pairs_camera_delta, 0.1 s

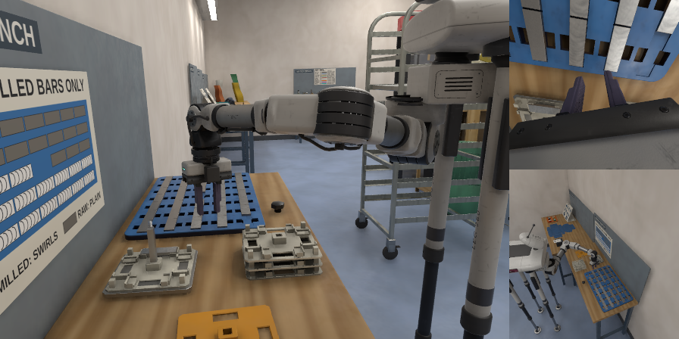R -113 96 905, 2 97 23, 89 -12 44, 32. Base. Camera 377, -3 -97 -24

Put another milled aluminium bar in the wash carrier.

position x=+14 y=+2 z=+21 rotation rx=+0.9 ry=+9.8 rz=+2.0 | base forward=+0 left=+0 turn_left=+0.0
